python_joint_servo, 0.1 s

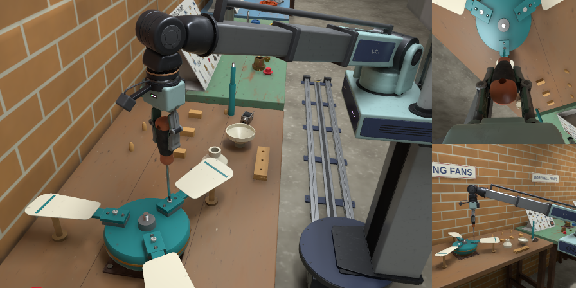R joints -47 104 214 215 0 -103 169, 643 629 1154, 0 0 -100, 85 -53 0, 34. Torso joints 683. Base. Camera 449 1321 1601, 11 -83 -54, -99 -14 2
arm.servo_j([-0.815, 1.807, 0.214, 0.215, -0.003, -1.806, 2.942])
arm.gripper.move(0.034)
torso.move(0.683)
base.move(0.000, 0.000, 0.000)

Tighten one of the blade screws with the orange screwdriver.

arm.servo_j([-0.815, 1.812, 0.214, 0.215, -0.002, -1.810, 2.767])
arm.gripper.move(0.025)
